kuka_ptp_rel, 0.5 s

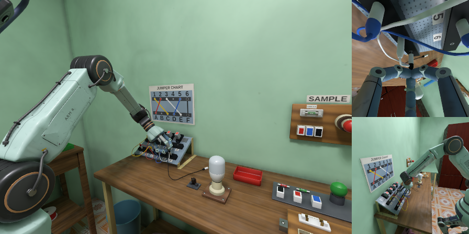R joints -15 28 93 -51 63 106, 525 -22 93, 14 -64 -75, 44 -64 63, 0, tips 0 -6 134, 5 5 134, -6 4 133. Torso joints 172. Base. Camera -100 -491 418, 82 55 -19, 55 -84 -5

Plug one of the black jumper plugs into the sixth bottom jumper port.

PTP_REL {A1 0.32, A2 2.10, A3 -1.41, A4 -0.31, A5 -0.62, A6 0.35}
GRIP(11.8)
SET_thumb({thumb_x 0.0, thumb_y 2.0, thumb_z -2.5})
SET_index({index_x -2.9, index_y -1.4, index_z -3.9})
SET_middle({middle_x 1.9, middle_y -1.4, middle_z -3.9})
